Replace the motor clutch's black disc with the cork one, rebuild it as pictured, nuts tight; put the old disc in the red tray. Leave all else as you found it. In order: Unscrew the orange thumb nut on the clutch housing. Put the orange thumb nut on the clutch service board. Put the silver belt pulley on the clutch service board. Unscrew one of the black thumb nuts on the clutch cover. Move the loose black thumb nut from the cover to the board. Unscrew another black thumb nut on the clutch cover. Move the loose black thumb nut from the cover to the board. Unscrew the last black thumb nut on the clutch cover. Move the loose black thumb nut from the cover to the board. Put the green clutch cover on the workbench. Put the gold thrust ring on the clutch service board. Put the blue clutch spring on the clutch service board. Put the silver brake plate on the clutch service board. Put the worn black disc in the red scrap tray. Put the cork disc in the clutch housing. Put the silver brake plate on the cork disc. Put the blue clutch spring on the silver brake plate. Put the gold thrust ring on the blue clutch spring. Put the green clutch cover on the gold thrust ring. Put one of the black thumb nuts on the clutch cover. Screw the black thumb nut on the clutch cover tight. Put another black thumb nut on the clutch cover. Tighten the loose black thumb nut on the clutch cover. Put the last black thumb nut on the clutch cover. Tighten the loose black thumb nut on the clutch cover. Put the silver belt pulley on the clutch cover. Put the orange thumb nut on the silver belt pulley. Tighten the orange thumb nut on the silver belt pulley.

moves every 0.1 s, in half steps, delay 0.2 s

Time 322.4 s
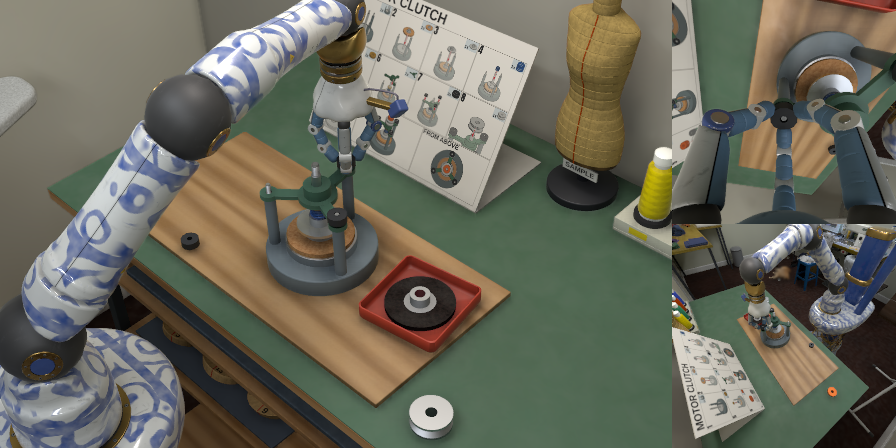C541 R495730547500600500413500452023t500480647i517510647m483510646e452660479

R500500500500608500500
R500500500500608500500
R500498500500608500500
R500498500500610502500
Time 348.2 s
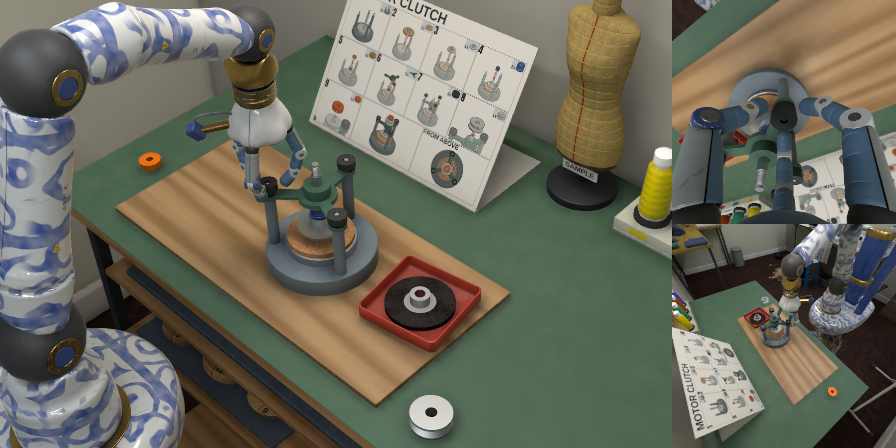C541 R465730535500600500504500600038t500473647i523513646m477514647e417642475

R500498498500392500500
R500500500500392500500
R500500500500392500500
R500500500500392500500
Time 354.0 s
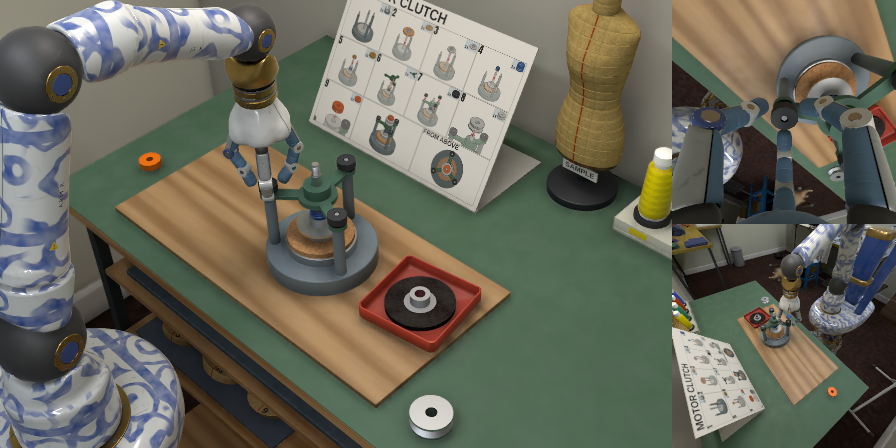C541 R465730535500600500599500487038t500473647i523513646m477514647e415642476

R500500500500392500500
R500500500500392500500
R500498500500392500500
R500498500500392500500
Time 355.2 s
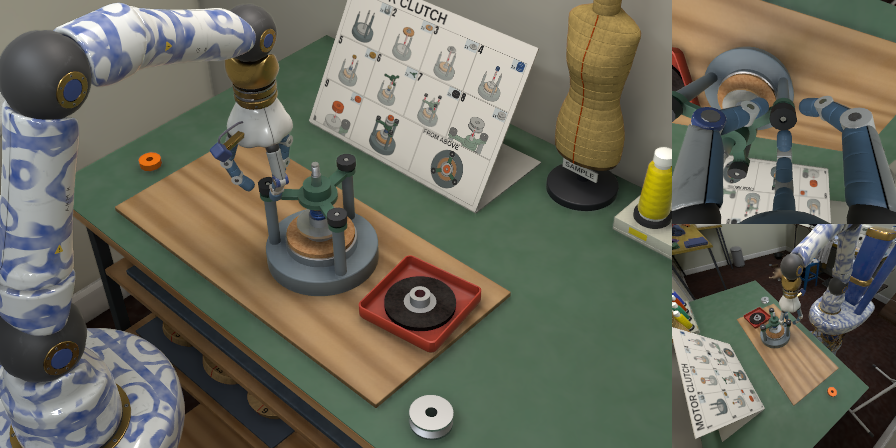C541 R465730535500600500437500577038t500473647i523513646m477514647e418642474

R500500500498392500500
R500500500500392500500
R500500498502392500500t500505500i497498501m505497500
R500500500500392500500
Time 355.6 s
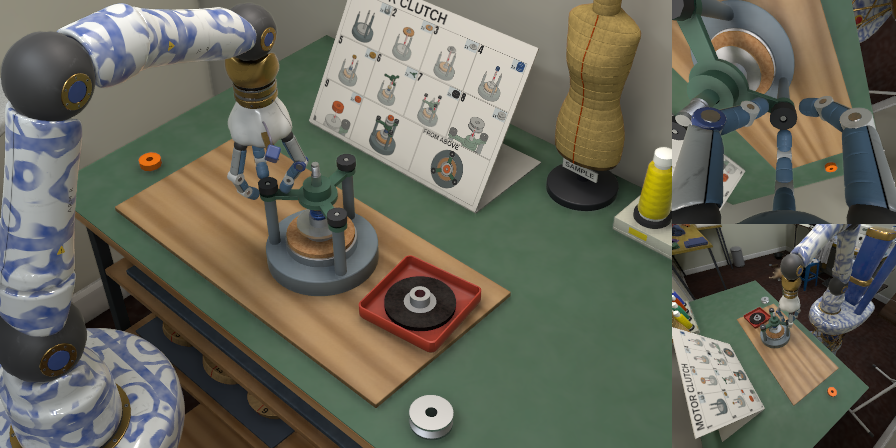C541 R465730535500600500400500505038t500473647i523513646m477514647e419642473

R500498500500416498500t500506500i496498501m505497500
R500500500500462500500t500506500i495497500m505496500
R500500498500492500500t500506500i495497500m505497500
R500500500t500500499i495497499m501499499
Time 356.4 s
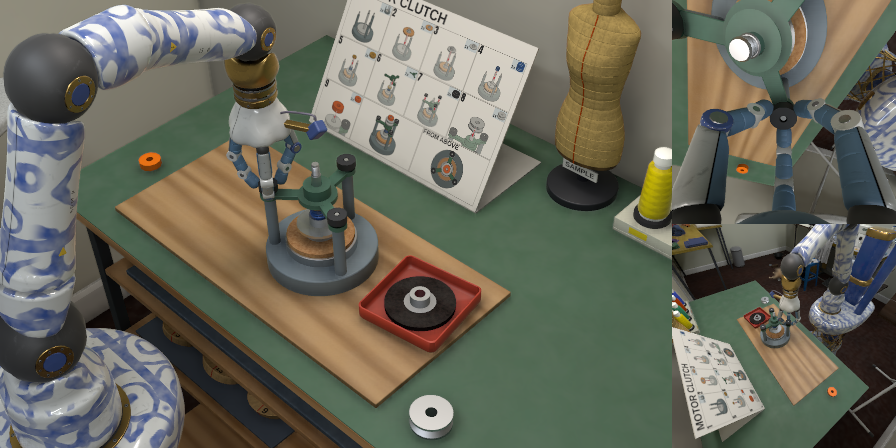C541 R465730535500600500420500440025t500479647i517510647m482510647e420642472

R500500500500568500500
R500498500500598500500t500509497
R500498500500608500500t500510497i489494495m511492495
R500500500500610500500t500511496i488494494m512491494
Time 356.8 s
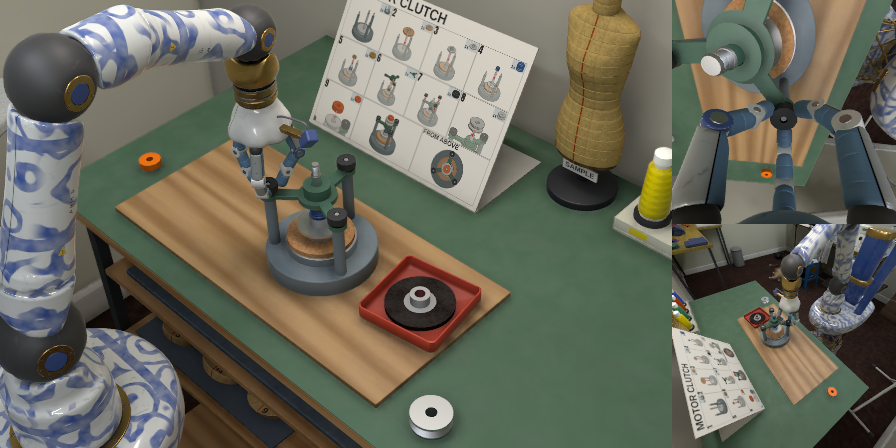C541 R465730535500600500402500481024t500480647i517510647m483510647e419642473

R500500498500608500500t500512495i487493493m513490493
R500498498502608502500
R500498500502608502500t500511495
R500500500500610500500
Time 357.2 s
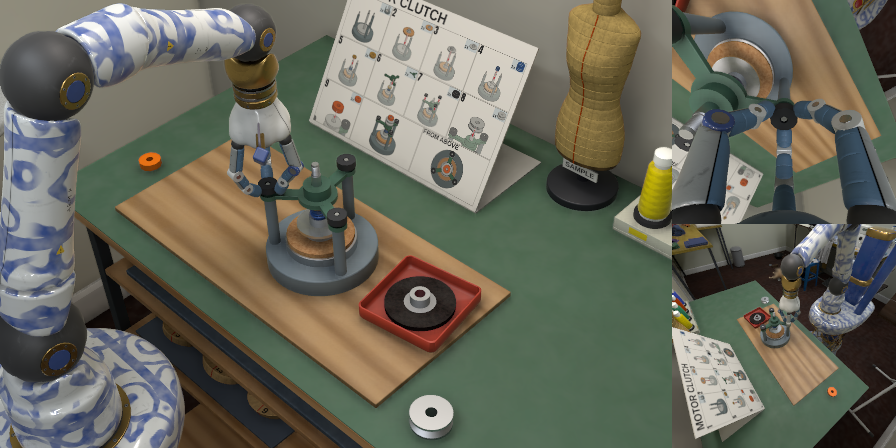C541 R465730535500600500420500560024t500480647i517510647m483510647e418642473

R500500500498610500500
R498498500500608502500
R500498500502608502500
R500500498500608500500
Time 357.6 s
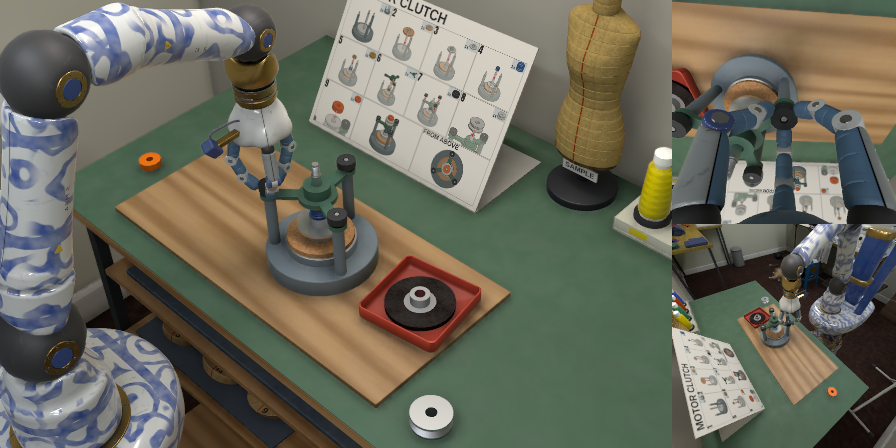C541 R465730535500600500491500600024t500480647i517510646m483510647e417642474

R500500500500608500500
R500498500500608500500
R500498500500610500500
R500500500500608502500
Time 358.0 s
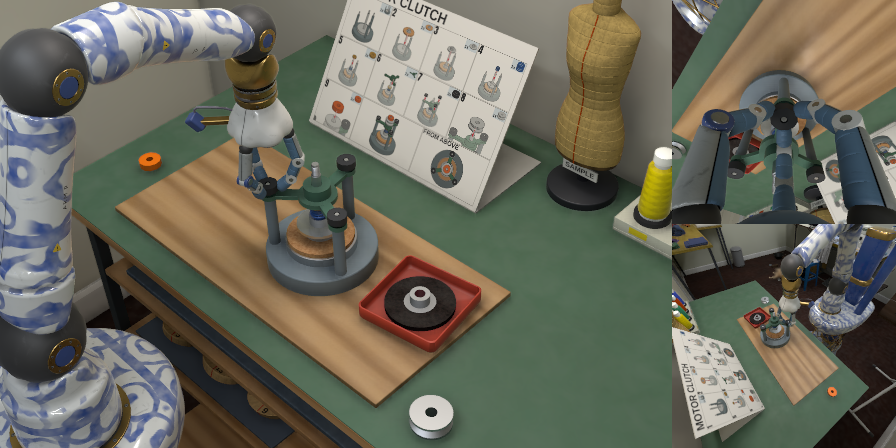C541 R465730535500600500567500574024t500481647i517510646m483510647e416642475

R500498498502608500500
R500498498500608500500
R500500500500608500500
R500500500500610500500
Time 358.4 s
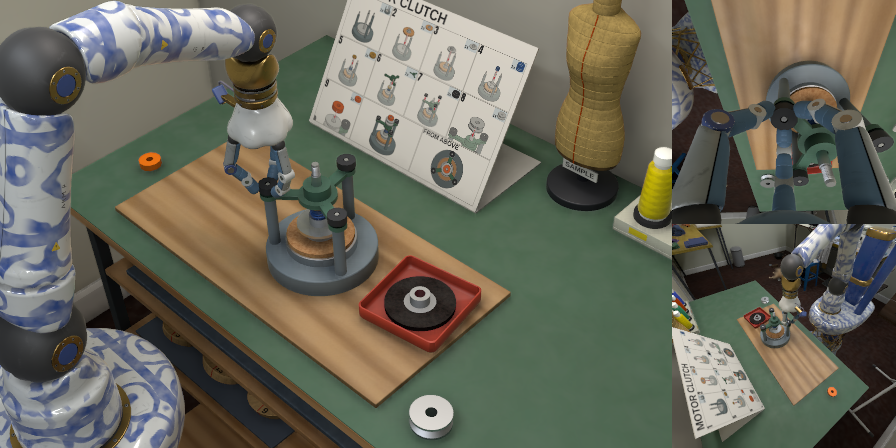C541 R465730535500600500600500500024t500481647i517510647m483510647e415642476

R498498500500608500500
R500498500500608500500
R500500498502608500500
R500500498502608500500
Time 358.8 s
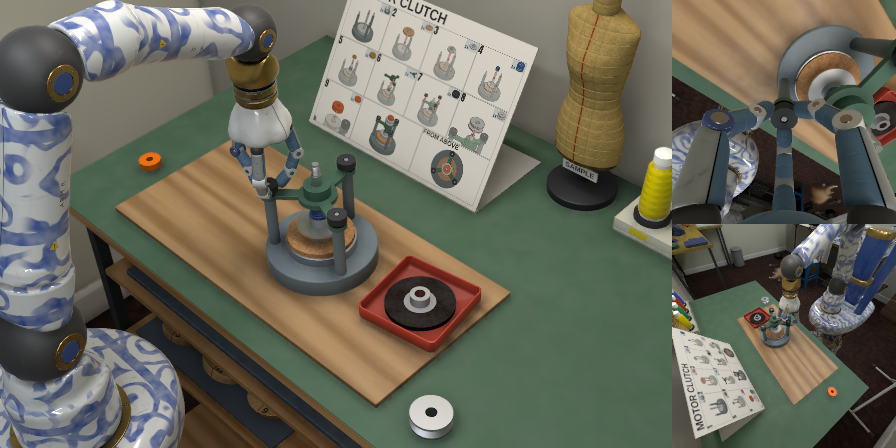C541 R465730535500600500559500419024t500480647i517510646m483510647e415642477

R500498500500608500500
R500498500498610500500t500506498i493496497m507495497
R500500500500608500500t500501500i499500500m501500500
R500500500500582500500t500499500i501501500m499501500
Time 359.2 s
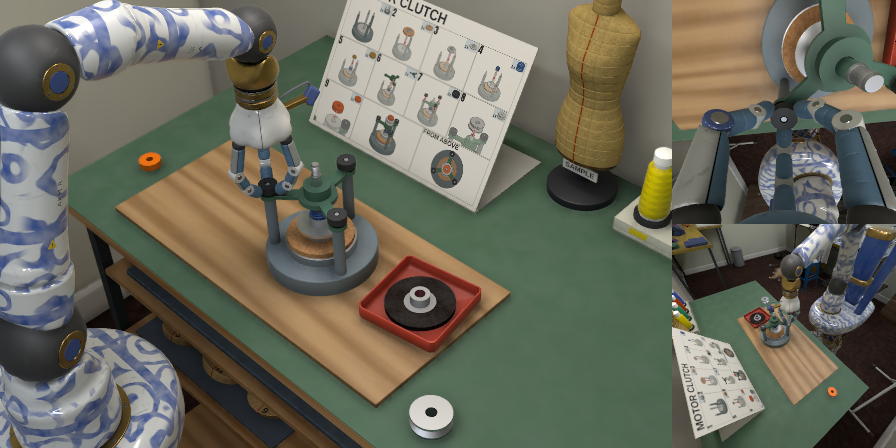C541 R465730535500600500480500402024t500480647i517510647m483510647e414642478

R500498500500538500500t500498500i501501500m499500500
R500500500500482500500t500498499i502501499m498501499
R500500498500430500500t500498499i502501499m498501499
R500500500500400500500t500495500i505503500m494503500
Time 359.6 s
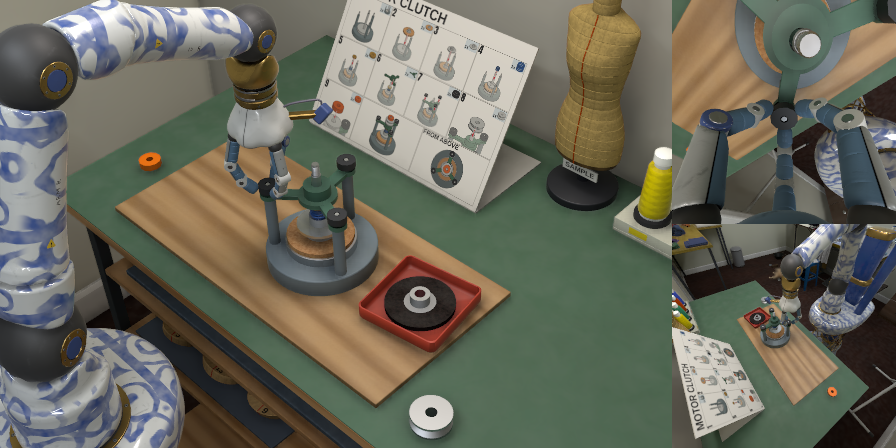C541 R465730535500600500462500407028t500478647i519511647m481511647e413642478

R500500500500392500500t500496500i504502500m495502500
R500500500500392498500m497501500
R500498500500392498500
R500498500500392500500
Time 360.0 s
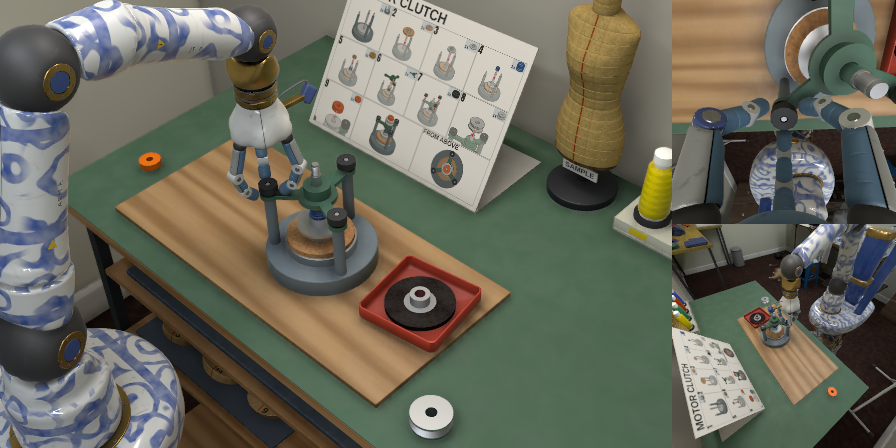C541 R465731535500600500539500408038t500473647i523513646m477514647e414642477

R500500500500392500500
R500500500500392500500
R500500500500392500500
R500500498500392500500
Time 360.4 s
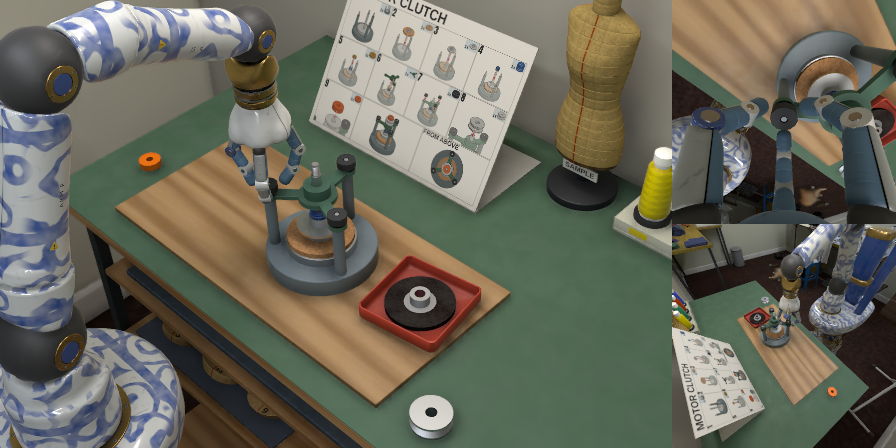C541 R465730535500600500594500467038t500473647i524513646m477513647e415642476

R500500498500394500500
R500498500500392500500
R500500500500392500500
R500500500500392500500
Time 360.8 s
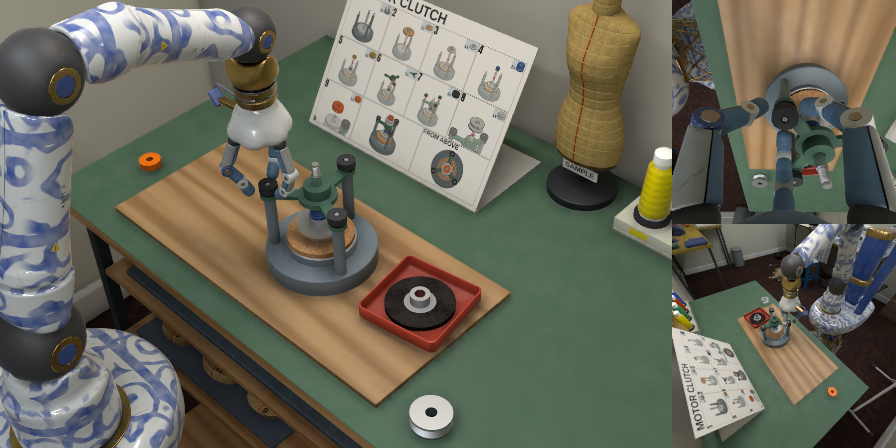C541 R465730535500600500582500557038t500473647i524513646m477513647e416642475

R500500500500392498500
R500500500500392498500
R500498500500392500500
R500498500498392500500
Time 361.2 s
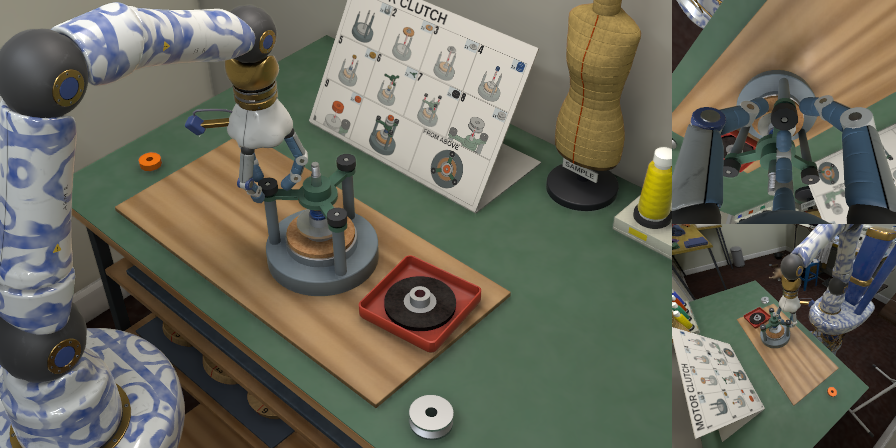C541 R465730535500600501514499599038t500473647i524513646m477513647e417642474

R500500500500392500500
R500500500500392500500
R500500500500392498500
R500500500500392498500
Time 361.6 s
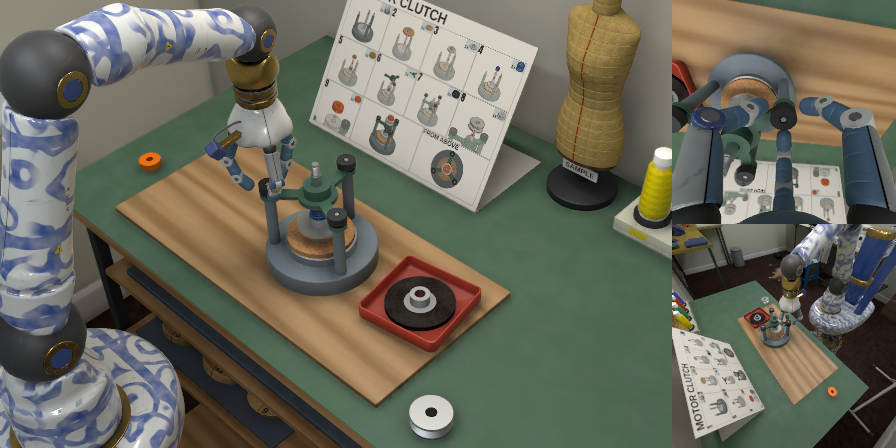C541 R465730535500600500445500583038t500473647i524513646m477513647e418642474

R500500500500392500500
R500500500500392500500
R500500500500392500500
R500500500500392498500t500505500i496498500m504497500
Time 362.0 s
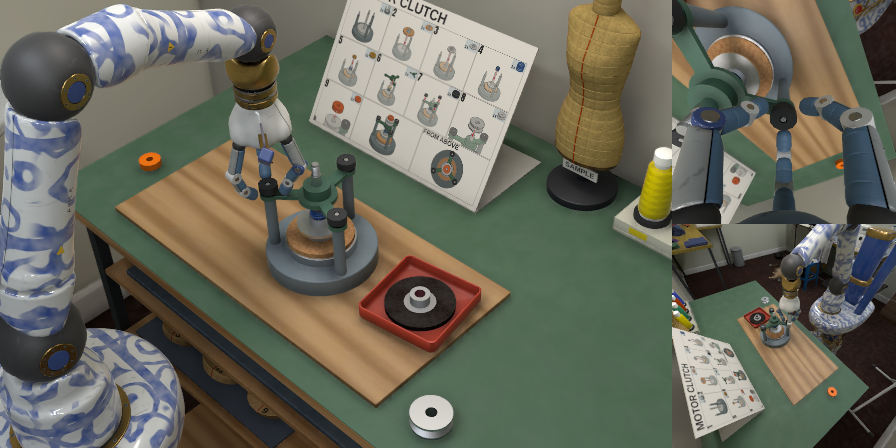C541 R465730535500600500400500505038t500473647i524513646m477513647e419642473

R500500500500392498500
R500498500500416500500t500505500m504498500
R500498498500462500500t500505500i496498500m505498500
R500500500t500505500i496498500m505498500
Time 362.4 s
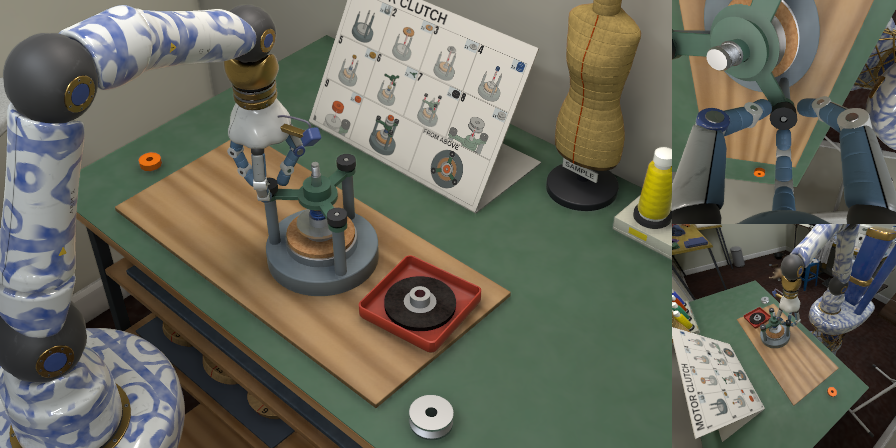C541 R465730535500600500417500444030t500478647i520512646m480511647e420642472

R500500500500500500500t500501500m505497500
Rt500502499i499500500m501499499
Rt500506498i495497498m506496497
Rt500510496i491495495m511494494
Rt500512495i488493494m514492493
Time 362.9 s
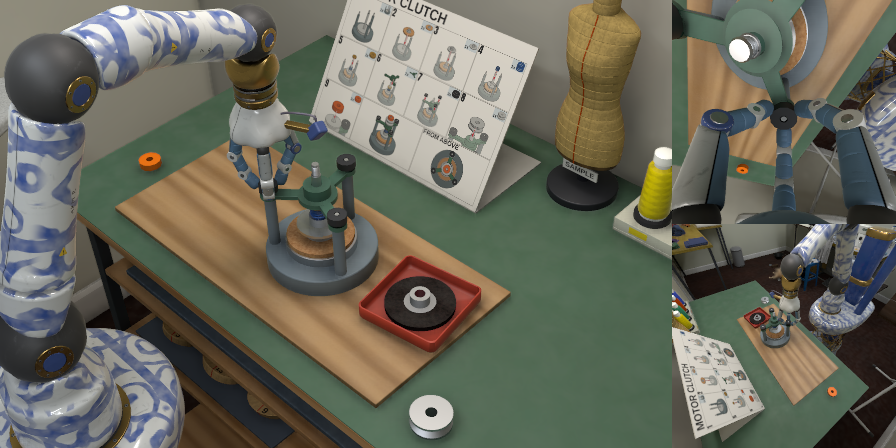C541 R465730535500600500420500440025t500480647i518510646m482510647e420642472

R498500500500508500500t500512495i488493494m514492493
R498500500500546500500t500512495i488493494m514491493
R500500498500586500500i487493494
R500500498500604500500
R500500500500608502500
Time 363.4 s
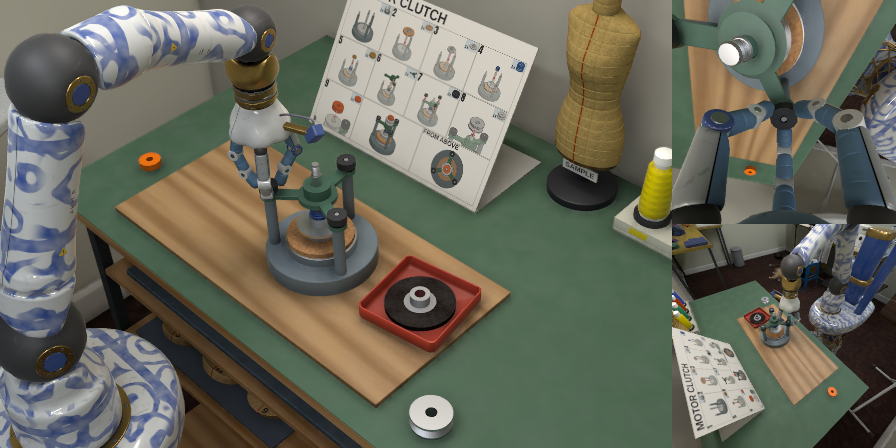C541 R465731535500600500408500462024t500480647i518509646m483510646e419642473

R500500500500608502500
R500500500500606500500
R498500498500606500500
R498500498500608502500
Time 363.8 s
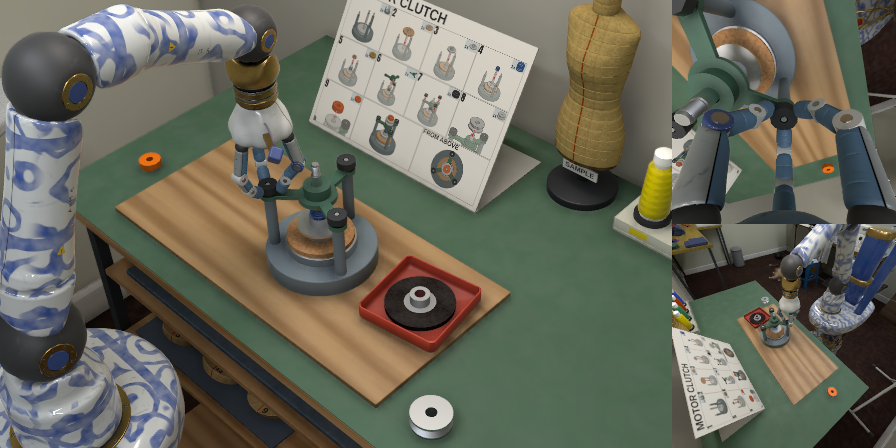C541 R465731535500600500409500542023t500480647i517510646m483510647e418642474

R500500500500608502500
R500500500500608500500
R500500500500608500500
R500500500500608500500
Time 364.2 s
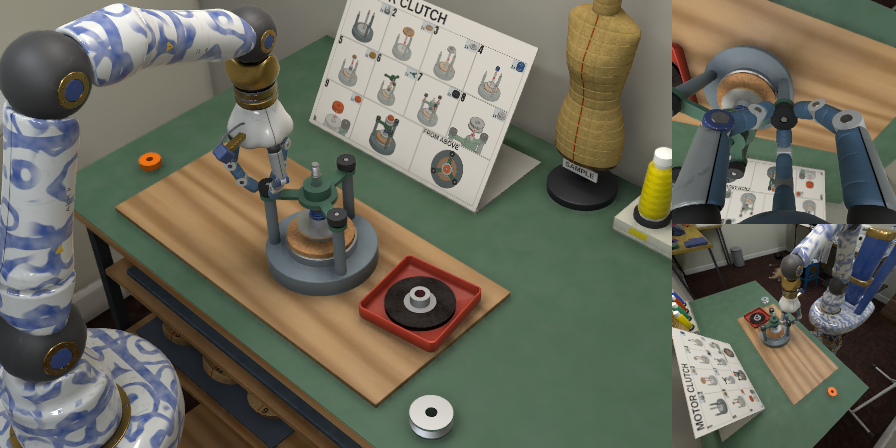C541 R465731535500600500469500595023t500481647i517510646m483510647e417642474

R500500500500608502500
R500500500500608502500
R500500500500608500500
R500500500500604500500
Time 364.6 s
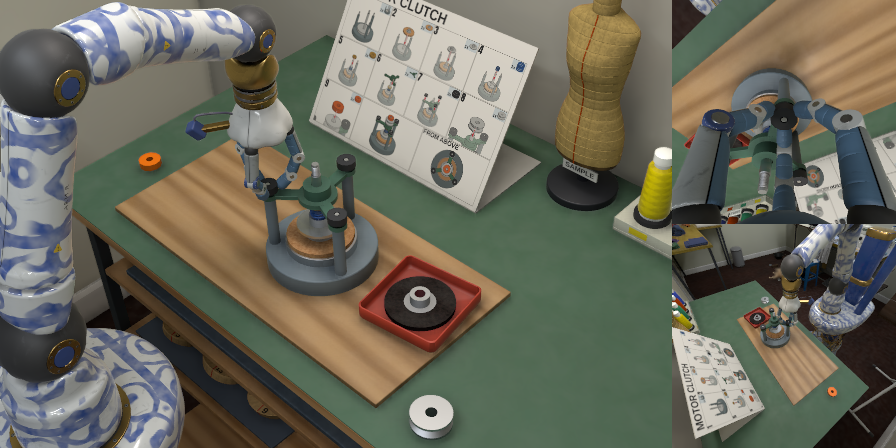C541 R465731535500600500549500587023t500481647i517510646m483510647e417642475

R500500500500586500500
R500500500500568500500
R500500500502560500500
R500500498502558500500
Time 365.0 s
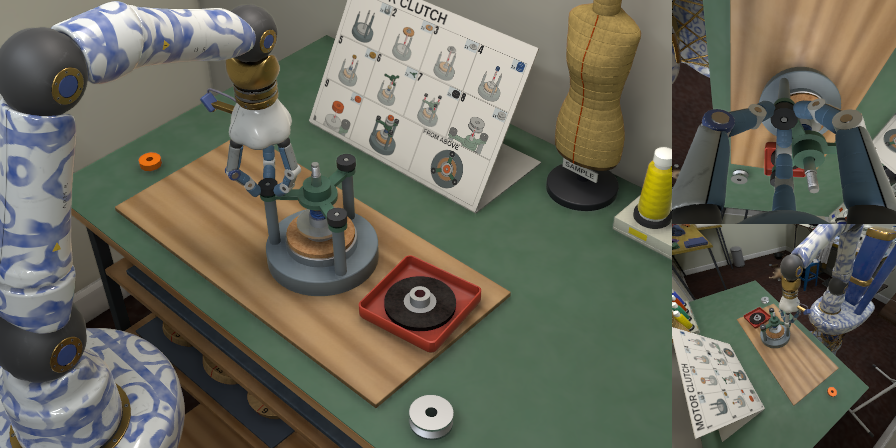C541 R465731535500600500594500534023t500481647i517510646m483510647e416642476

R500500498500558500500
R500500500498558500500t500510496i489494495m511491494
R500500500500558500500t500508496i490496495m509492495
R500500500500558500500
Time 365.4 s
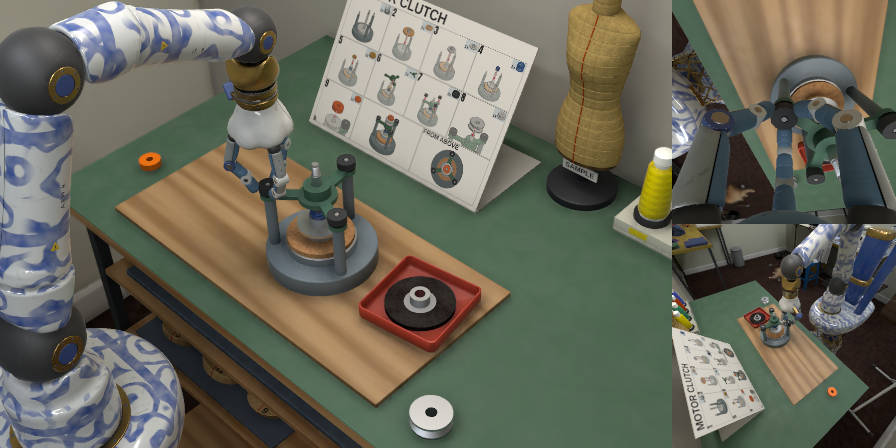C541 R465731535500600500599500489023t500481647i518510646m484511647e415642476

R500500500500558500500m508492495
R500500500500558500500i489496495m509491495
R500498500500558500500t500510496i487496495m510490494
R500498500500556500500t500512496i485496494m510488494
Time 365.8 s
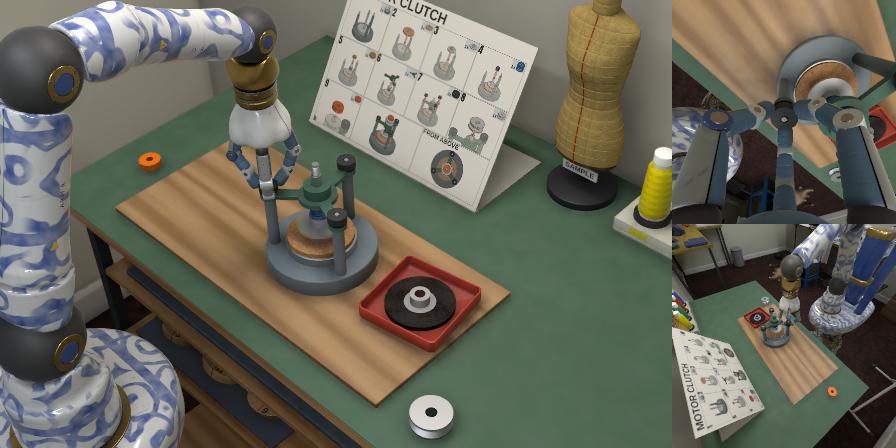C541 R465731535500600500585500447024t500480647i519509646m484511646e415642477

R500500500500544500500t500512495i483497493m510487493
R500500500500486500500m509486493
Ri482499493m508485493
hold
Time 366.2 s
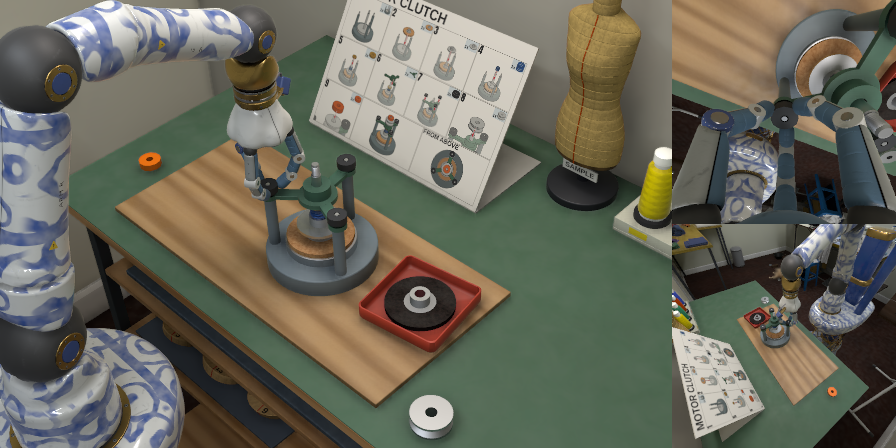C541 R465731535500600500570500428024t500480647i519508646m485512646e415642477

hold
hold
R500500500500516500500
R502500500500530500500
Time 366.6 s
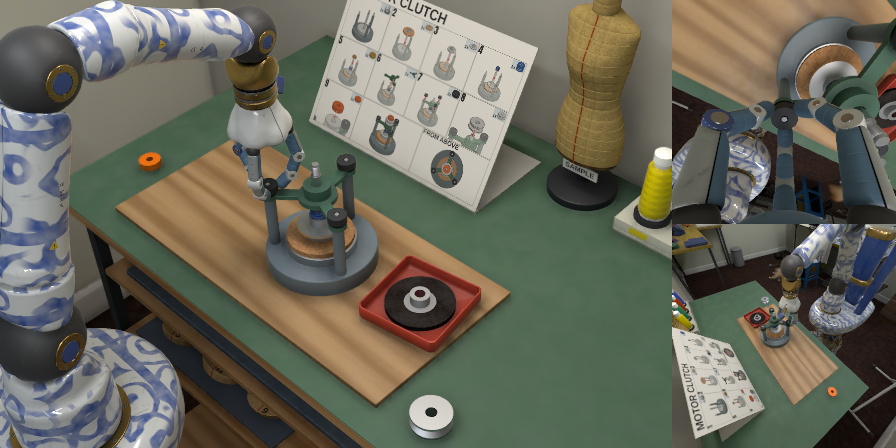C541 R465731535500600500573500431024t500480647i518509646m484511646e415642477

R502500500500534500500
R500500500500534500500
R500500500500522500500i483499493m509484493
hold
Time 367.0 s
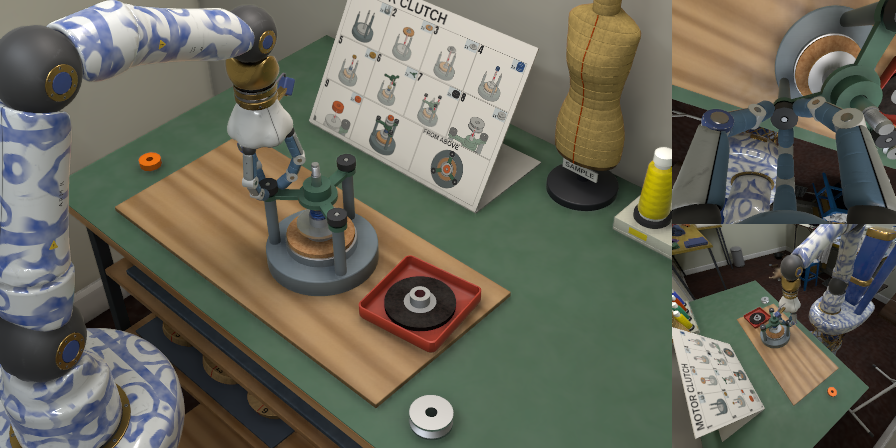C541 R465731535500600500555500417024t500480647i519508646m485512646e414642477

hold
R500498498t500509496i488497495m509490494
R500498498500500500500t500503499i495500499m502495499
Rt500499500i500501500m499500500
Rt500499500i501502500m498500500
Rt500499500i501502500m498500500
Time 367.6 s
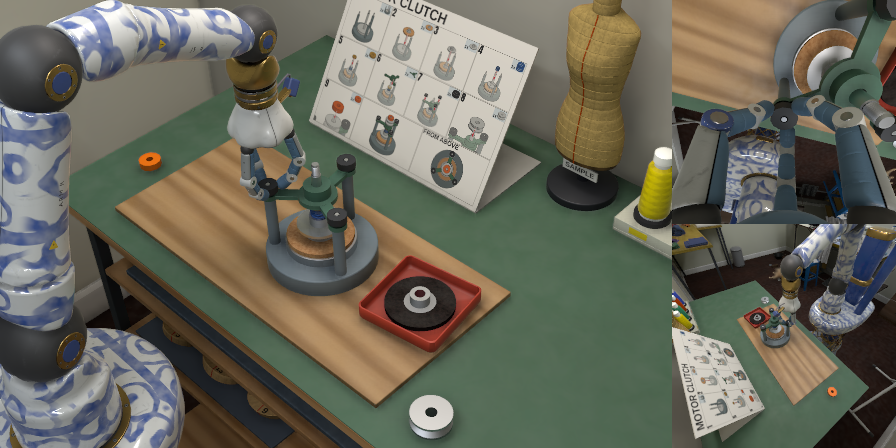C541 R465731535500600500553500415028t500478647i521508646m484514647e414642477

Rt500498500i501502500m497500500
Rt500495499i504504500m494502500
Rt500495499i504505500m495501500
Ri502504500m496500500
R500496500m497499500
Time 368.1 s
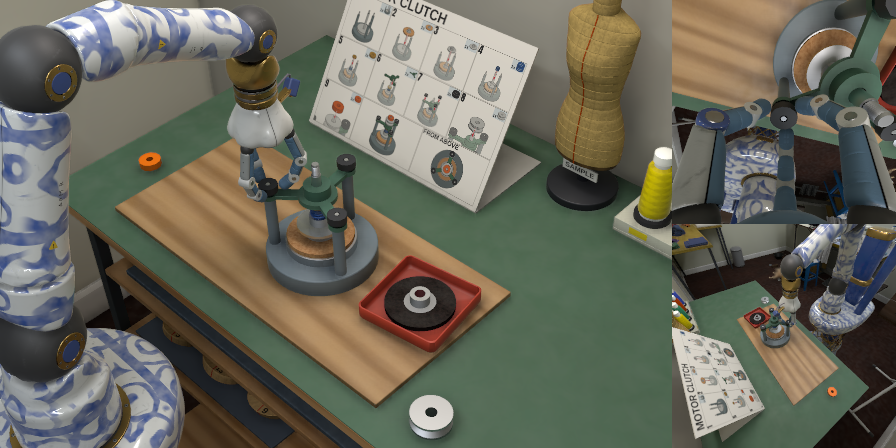C541 R465731535500600500553500415036t500474647i524511646m479515647e414642477

R500482500t500494500i505504500m493502500
R502464498500498500500t500488500i510507500m489505500
R507440489500492500500t500486500i512508500m487507500
R519424474500488500500
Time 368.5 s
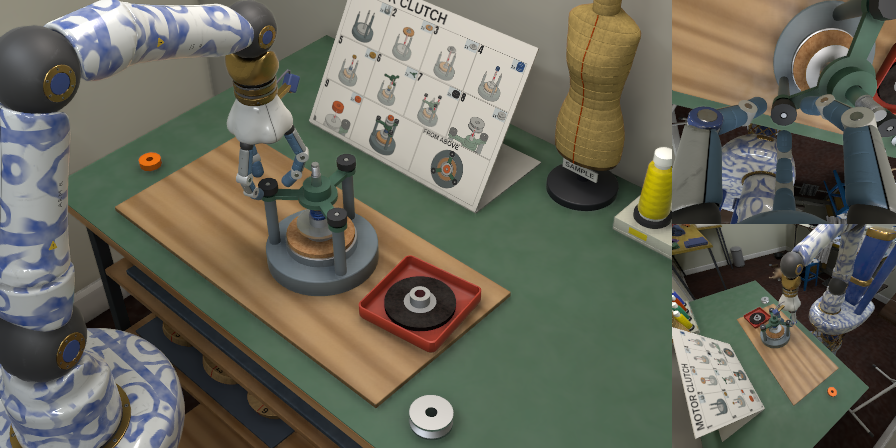C541 R466725534500600500554500416054t500464646i530517646m471517647e414642476

R535438447500484500500i505503500
R551462426500482500500
R556482417500480500500
R558494413500480500500
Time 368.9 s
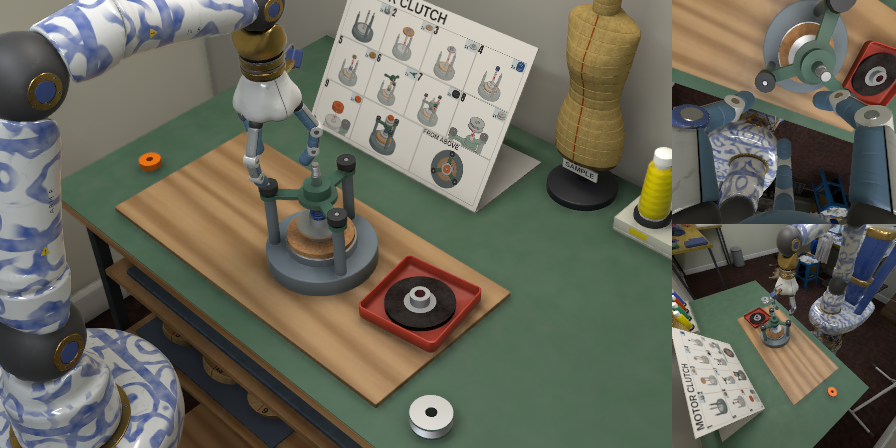C541 R474713521500600501564500423069t500457646i537521646m463521647e412640470

R559500411498478500500
R561502411498476500500
R560500413498476500500
R558500413498476498500
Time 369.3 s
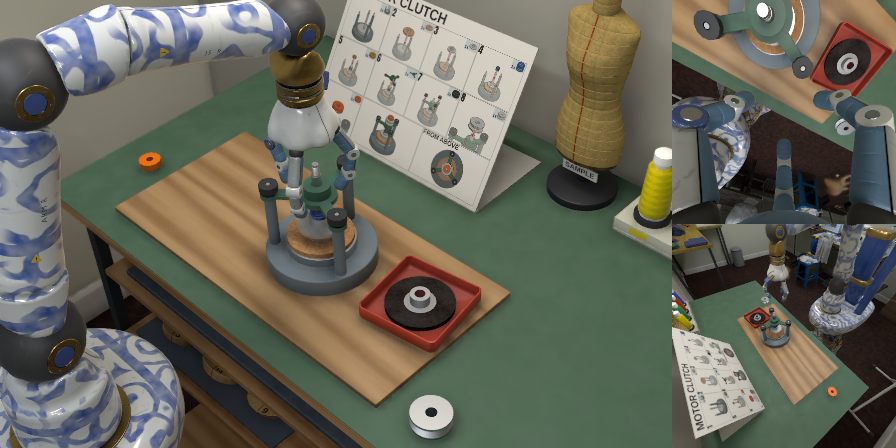C541 R486713504500600501575501434069t500457646i537521646m463521647e414640466

R559504411498476498500
R558508413500476500500
R558516415500474500500
R558522415498474498500
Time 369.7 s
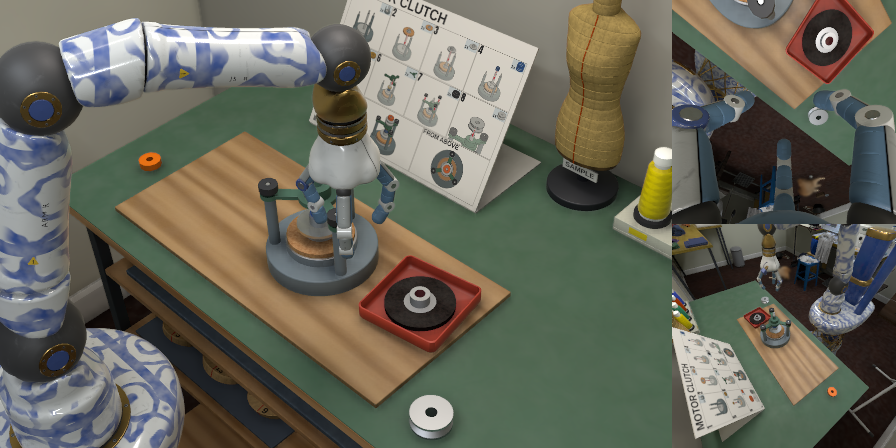C541 R499714484499600501586501449069t500457646i537521646m463521647e420641466

R556534417498476498500
R552546422498476498500
R547560432498476498500
R542572440500476498500
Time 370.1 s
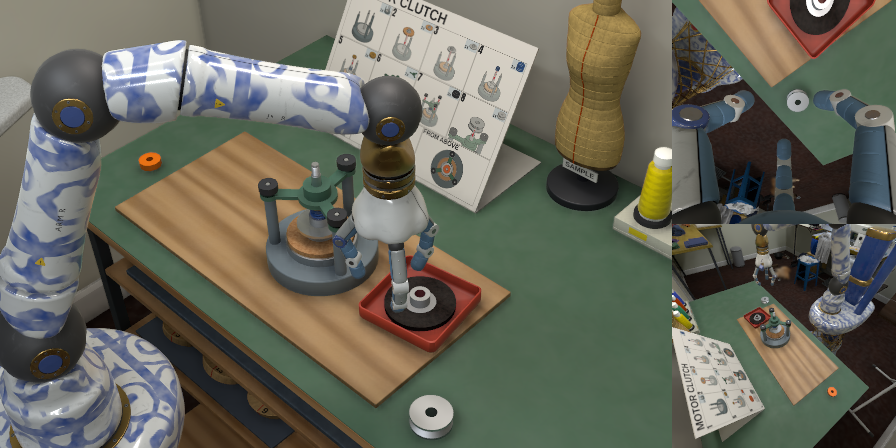C541 R512723464500600500595500469069t500457646i537521646m463521647e431645466

R533584451500478500500
R523592464498480500500
R516594477498480498500
R509588487500480498500
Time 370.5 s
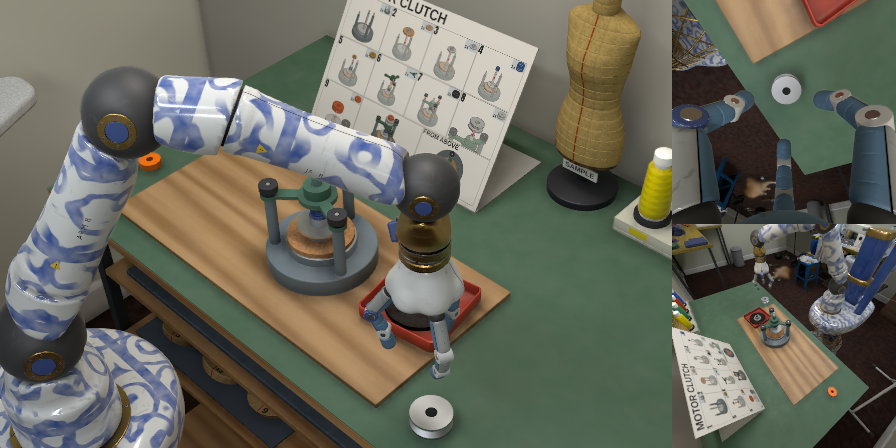C541 R518740455499600500599501483069t500457646i537521646m463521647e443650465

R503566492500484498500
R500544498500486498500
R500520502
R500506502500498500500
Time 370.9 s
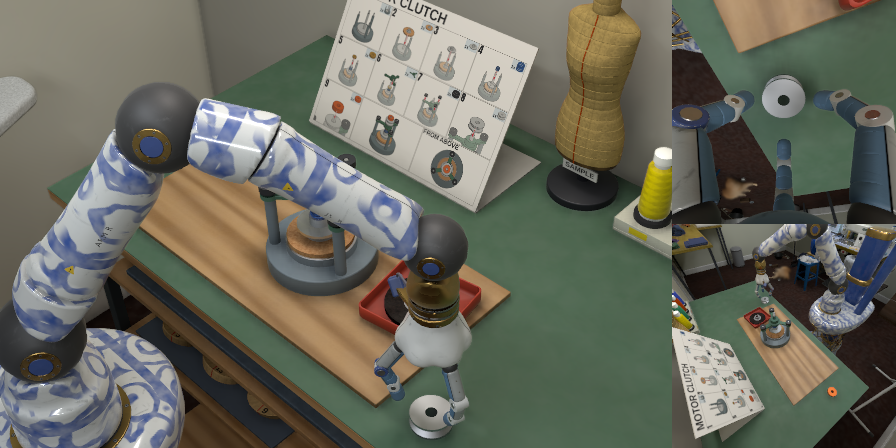C541 R520755453500600500600500496069t500457646i537521646m463521647e449654464

hold
hold
R500508500
R500520500
R500530500
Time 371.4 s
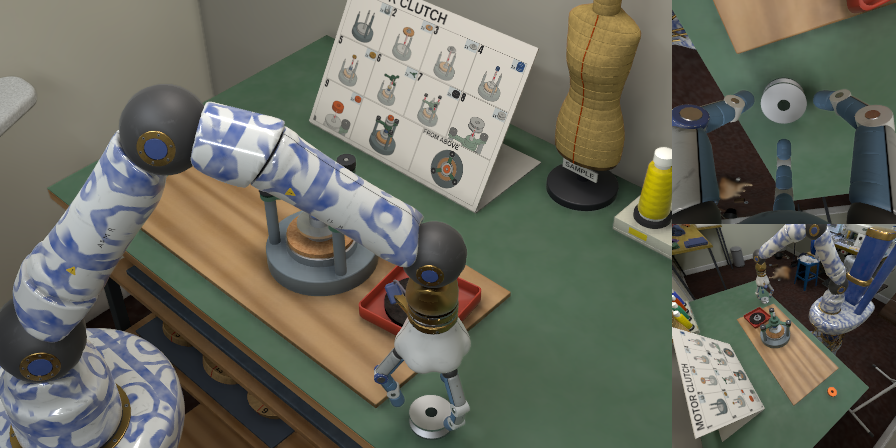C541 R520756453500600500600500497069t500457646i537521646m463521647e449655465

R500534500
R500530500
R500520500
hold
